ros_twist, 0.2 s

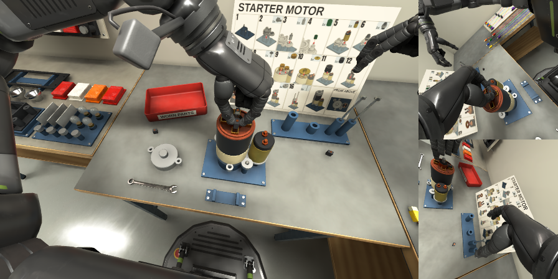R 461 -272 1063, 0 1 -100, 56 83 1, 92, tips 15 -7 124, 23 100 125, 6 100 125, -10 40 66, -22 39 60. L 336 2 1035, 0 0 -100, 1 100 0, 0, tips 15 -37 124, 16 -56 125, 7 -44 66, -10 -41 59, -22 -41 54. Base. Camera 139 12 1267, 53 12 -84, 17 -98 -3

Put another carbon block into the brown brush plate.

right_twist: {linear: {x: 0.000, y: 0.000, z: 0.000}, angular: {x: 0.00, y: 0.00, z: 0.00}}
right_gripper: {position: 0.092}
right_thumb: {thumb_x: 0.000, thumb_y: 0.000, thumb_z: 0.000}
right_index: {index_x: 0.000, index_y: 0.000, index_z: 0.000}
right_middle: {middle_x: 0.000, middle_y: 0.000, middle_z: 0.000}
right_ring: {ring_x: 0.000, ring_y: 0.000, ring_z: 0.000}
right_little: {little_x: 0.000, little_y: 0.000, little_z: 0.000}
left_twist: {linear: {x: 0.003, y: 0.004, z: -0.003}, angular: {x: -0.02, y: 0.00, z: 0.02}}
left_gripper: {position: 0.000}
left_thumb: {thumb_x: 0.000, thumb_y: 0.000, thumb_z: 0.000}
left_index: {index_x: 0.000, index_y: 0.000, index_z: 0.000}
left_middle: {middle_x: 0.000, middle_y: 0.000, middle_z: 0.000}
left_ring: {ring_x: 0.000, ring_y: 0.000, ring_z: 0.000}
left_little: {little_x: 0.000, little_y: 0.000, little_z: 0.000}
cmd_vel: {linear: {x: 0.000, y: 0.000}, angular: {z: 0.00}}
